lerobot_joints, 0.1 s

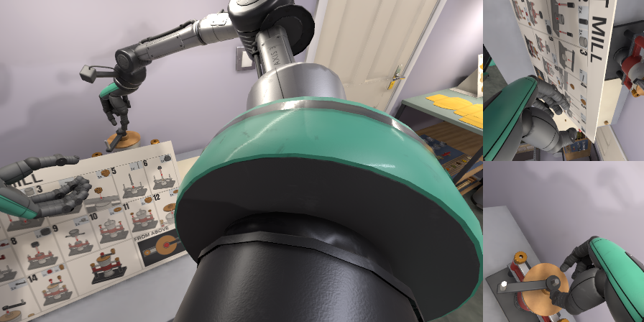R joints -28 119 7 80 117 -33 13, 542 -527 237, 3 8 -100, 97 -25 1, 18, tips 15 24 124, 15 70 126, 7 43 74, -10 41 66, -21 39 59. L joints 82 -4 -75 66 103 -68 140, 419 -286 283, -27 -95 -17, 1 -18 98, 30, tips 15 -24 124, 21 -69 126, 4 -69 125, -12 -70 122, -28 -72 109. Torso joints 335. Base. Head -73 38. Camera 44 -83 564, 20 -76 -62, -96 -29 4
{"right_j1.pos": -28.2, "right_j2.pos": 118.7, "right_j3.pos": 7.0, "right_j4.pos": 80.3, "right_j5.pos": 117.3, "right_j6.pos": -32.5, "right_j7.pos": 13.0, "right_grip.pos": 19, "right_thumb_x.pos": 15.5, "right_thumb_y.pos": 24.0, "right_thumb_z.pos": 124.0, "right_index_x.pos": 15.0, "right_index_y.pos": 70.4, "right_index_z.pos": 125.7, "right_middle_x.pos": 6.6, "right_middle_y.pos": 43.3, "right_middle_z.pos": 74.1, "right_ring_x.pos": -10.1, "right_ring_y.pos": 40.5, "right_ring_z.pos": 65.6, "right_little_x.pos": -21.4, "right_little_y.pos": 39.2, "right_little_z.pos": 59.1, "left_j1.pos": 81.9, "left_j2.pos": -4.1, "left_j3.pos": -74.8, "left_j4.pos": 66.1, "left_j5.pos": 103.2, "left_j6.pos": -67.9, "left_j7.pos": 139.9, "left_grip.pos": 31, "left_thumb_x.pos": 15.3, "left_thumb_y.pos": -24.3, "left_thumb_z.pos": 124.3, "left_index_x.pos": 20.9, "left_index_y.pos": -69.2, "left_index_z.pos": 125.6, "left_middle_x.pos": 4.1, "left_middle_y.pos": -68.9, "left_middle_z.pos": 125.4, "left_ring_x.pos": -12.4, "left_ring_y.pos": -69.8, "left_ring_z.pos": 121.7, "left_little_x.pos": -27.5, "left_little_y.pos": -72.0, "left_little_z.pos": 109.1, "t1.pos": 335.3, "forward.pos": 0.0, "left.pos": 0.0, "turn_left.pos": 0.0, "pan.pos": -73.3, "tilt.pos": 37.8}

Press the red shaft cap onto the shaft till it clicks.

{"right_j1.pos": -27.5, "right_j2.pos": 118.8, "right_j3.pos": 7.2, "right_j4.pos": 80.2, "right_j5.pos": 117.4, "right_j6.pos": -33.5, "right_j7.pos": 12.9, "right_grip.pos": 19, "right_thumb_x.pos": 15.4, "right_thumb_y.pos": 24.3, "right_thumb_z.pos": 124.0, "right_index_x.pos": 15.6, "right_index_y.pos": 70.3, "right_index_z.pos": 125.5, "right_middle_x.pos": 6.5, "right_middle_y.pos": 43.6, "right_middle_z.pos": 73.8, "right_ring_x.pos": -10.2, "right_ring_y.pos": 40.6, "right_ring_z.pos": 66.2, "right_little_x.pos": -21.3, "right_little_y.pos": 38.6, "right_little_z.pos": 59.7, "left_j1.pos": 81.9, "left_j2.pos": -4.2, "left_j3.pos": -74.8, "left_j4.pos": 66.0, "left_j5.pos": 103.2, "left_j6.pos": -67.9, "left_j7.pos": 139.9, "left_grip.pos": 31, "left_thumb_x.pos": 15.2, "left_thumb_y.pos": -24.4, "left_thumb_z.pos": 124.0, "left_index_x.pos": 20.9, "left_index_y.pos": -68.4, "left_index_z.pos": 125.1, "left_middle_x.pos": 4.1, "left_middle_y.pos": -68.9, "left_middle_z.pos": 125.4, "left_ring_x.pos": -12.4, "left_ring_y.pos": -69.7, "left_ring_z.pos": 121.7, "left_little_x.pos": -27.5, "left_little_y.pos": -71.9, "left_little_z.pos": 109.1, "t1.pos": 335.3, "forward.pos": -0.1, "left.pos": 0.0, "turn_left.pos": 0.0, "pan.pos": -73.2, "tilt.pos": 37.8}
